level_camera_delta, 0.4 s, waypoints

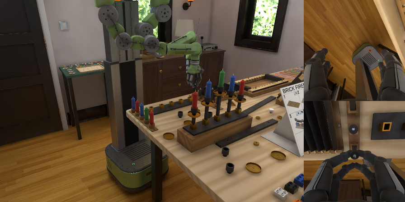R 286 514 1465, 0 100 0, -87 0 -50, 6, tips 18 -10 146, 18 12 146, -18 5 145, -18 -5 145. L 296 471 1722, 0 100 0, -13 0 -99, 126, tips 18 74 147, 18 -74 147, -18 -74 147, -18 74 147. Base. Camera 599, -1 40 92, 100 2 0

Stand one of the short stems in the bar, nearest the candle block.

R462464461500518500494t500520489i500471483m500475484r500525485 L500500500 B500500500
